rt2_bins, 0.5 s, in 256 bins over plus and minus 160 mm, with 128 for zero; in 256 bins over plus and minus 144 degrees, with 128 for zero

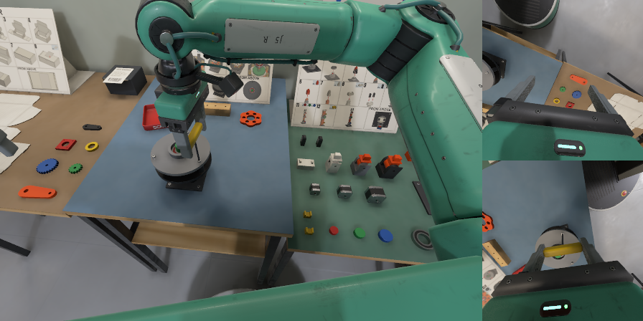R 457 44 184, 1 0 -100, -93 36 -1, 71. L 420 400 236, 0 0 -100, 0 100 0, 110. Base. Camera 130 -8 492, 63 -9 -77, -14 -99 0

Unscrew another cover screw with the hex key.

0 128 128 134 128 128 123 113 128 128 128 128 128 128 0 128 128 128
